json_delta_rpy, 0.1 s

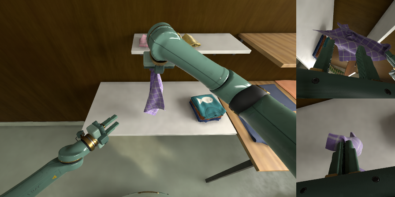R 567 -39 1143, 59 0 -81, 0 -100 1, 2. L 417 156 958, 81 -57 -15, 18 -1 98, 39. Base. Head 0 48. Camera 122 0 1444, 67 0 -74, 0 -100 0

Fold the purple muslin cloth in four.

{"right": {"position": {"x": -0.5, "y": -0.8, "z": 0.5}, "rotation": {"roll": 0.5, "pitch": 0.0, "yaw": -1.0}, "grip": 0.00}, "left": {"position": {"x": 0.3, "y": -1.9, "z": 0.5}, "rotation": {"roll": -1.1, "pitch": 0.4, "yaw": 0.5}, "grip": 0.38}}
